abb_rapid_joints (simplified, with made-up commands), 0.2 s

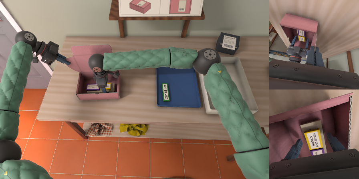R joints 98 10 -95 82 98 -87 0, 806 170 33, 0 0 -100, -95 32 0, 76. L joints 96 43 -85 63 130 -96 -82, 936 324 167, -20 -61 -76, 95 -30 0, 2. Torso joints 452. Base. Camera 245 154 856, 50 -14 -86, -33 -94 -3
T_ROB_R: MoveAbsJ [97.8,9.6,-95.3,82.1,97.6,-86.8,0.4], v10, fine, tool0;
T_ROB_R: g_MoveTo 76.0;
T_ROB_L: MoveAbsJ [96.3,42.7,-85.2,62.6,129.9,-95.9,-81.9], v10, fine, tool0;
T_ROB_L: g_MoveTo 1.9;
Set_torso [452.2];
Set_base [0.0,0.0,0.0];

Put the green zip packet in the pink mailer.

T_ROB_R: MoveAbsJ [97.8,9.5,-95.3,82.1,97.7,-86.9,0.4], v10, fine, tool0;
T_ROB_L: MoveAbsJ [96.2,42.7,-85.2,62.6,129.9,-95.8,-81.8], v10, fine, tool0;
T_ROB_L: g_MoveTo 0.0;
